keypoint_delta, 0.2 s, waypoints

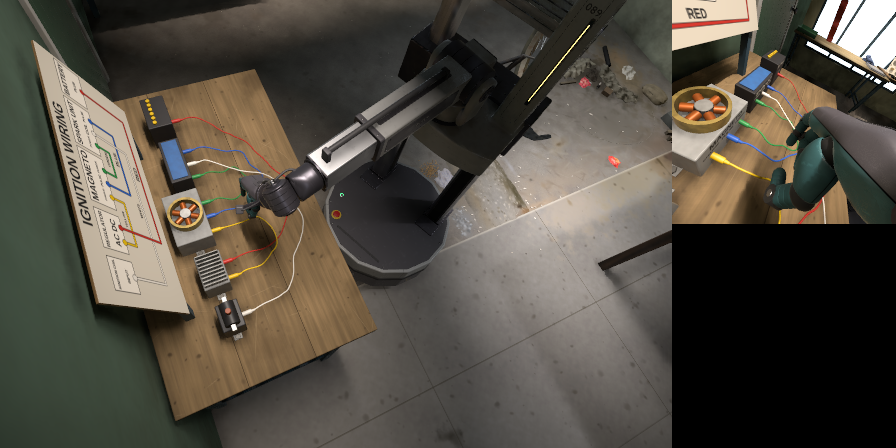R -105 1055 517, -22 97 -12, -36 3 93, 17, tips 17 23 104, 17 73 105, 6 36 84, -9 31 78, -18 31 69. Base. Camera 2019, 13 91 40, 99 -14 0

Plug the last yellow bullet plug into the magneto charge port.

R528464512500501505503501496i499500500m500500502r500500500l500500501 B500500500
